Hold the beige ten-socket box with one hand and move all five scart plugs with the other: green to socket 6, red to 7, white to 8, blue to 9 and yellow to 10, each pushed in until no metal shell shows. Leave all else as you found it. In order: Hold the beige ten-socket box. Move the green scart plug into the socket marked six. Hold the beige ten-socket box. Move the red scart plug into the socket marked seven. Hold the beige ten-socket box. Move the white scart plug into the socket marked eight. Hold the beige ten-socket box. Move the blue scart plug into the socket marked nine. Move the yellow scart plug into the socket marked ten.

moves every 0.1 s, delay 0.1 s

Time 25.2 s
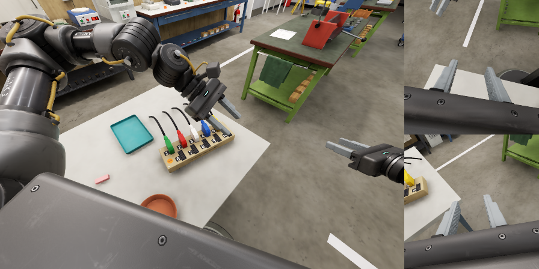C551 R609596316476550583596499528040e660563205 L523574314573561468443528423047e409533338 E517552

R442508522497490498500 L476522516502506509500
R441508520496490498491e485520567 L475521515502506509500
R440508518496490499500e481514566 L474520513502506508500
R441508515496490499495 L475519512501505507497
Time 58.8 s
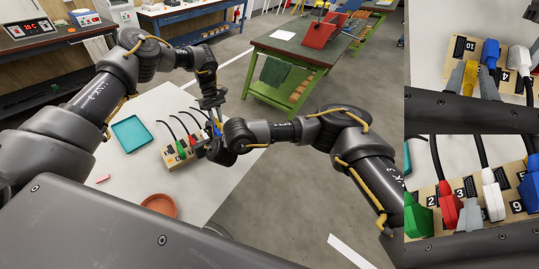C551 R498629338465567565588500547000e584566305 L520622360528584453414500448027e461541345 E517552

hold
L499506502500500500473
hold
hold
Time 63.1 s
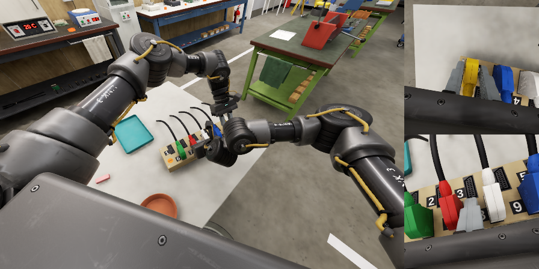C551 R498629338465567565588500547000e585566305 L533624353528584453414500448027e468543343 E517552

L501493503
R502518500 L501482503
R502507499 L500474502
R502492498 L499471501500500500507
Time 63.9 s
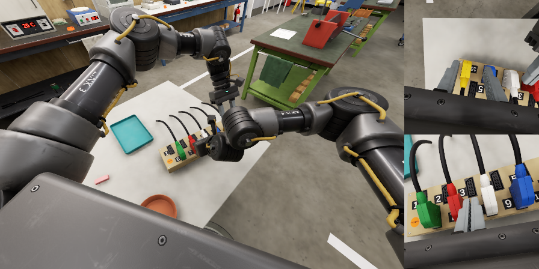C551 R501618333466571562588500548009e583556305 L531605352528584454414500448042e463531341 E517552

R512453478e490421494 L487462493e483479498
R512454480500500499530e490419488 L488464494
R511454480e496431484 L492477495
R510456481e501445483 L496490497
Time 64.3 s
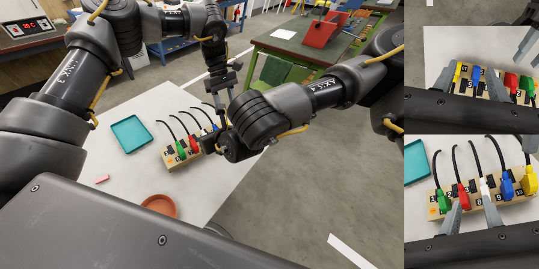C551 R506600324466570563588500548039e580528304 L526591349529584454415501448050e456522340 E517552

R507471487499500500500
L501501501
hold
hold
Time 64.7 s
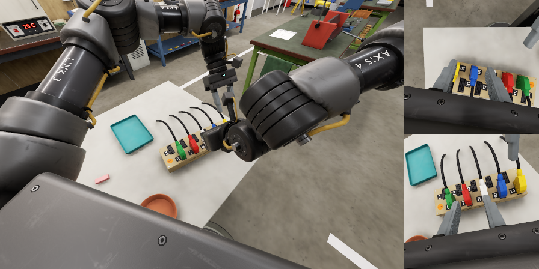C551 R508590320466571562588500548039e581513299 L525589349528584454414500448050e455521340 E517552

hold
hold
hold
L501500498
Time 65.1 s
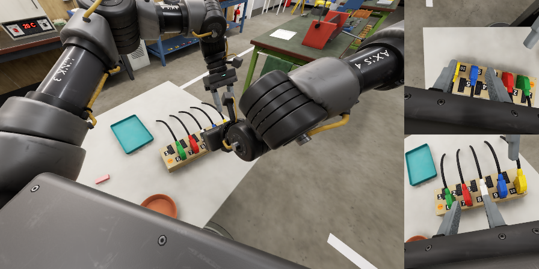C551 R508590320466571562588500548039e581514299 L526589349528584454414500448050e455520340 E517552

R501501500 L501499497
L500499497
hold
R500500499
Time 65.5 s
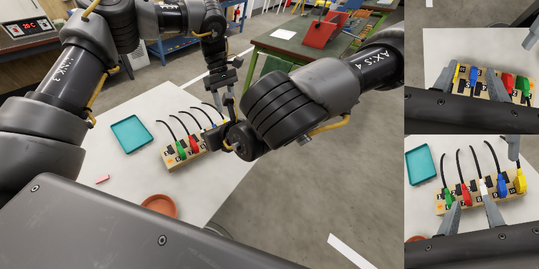C551 R508590320466571562588500548039e581514299 L526589348528584454414500448050e455520340 E517552

hold
hold
hold
hold
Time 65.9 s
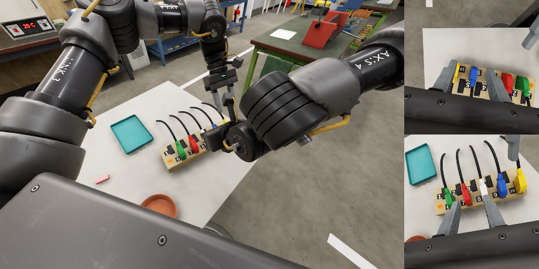C551 R508590320466571562588500548039e581514299 L526589348528584454414500448050e454520340 E517552

hold
hold
hold
hold
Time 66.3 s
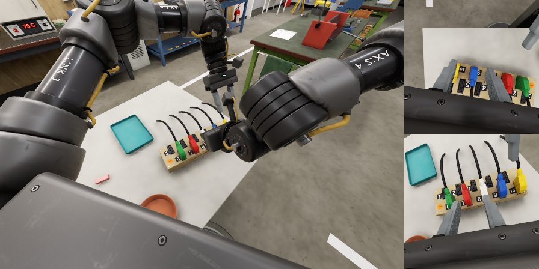C551 R508590320466571562588500548039e581514299 L526589348528584454414500448050e454520340 E517552

done
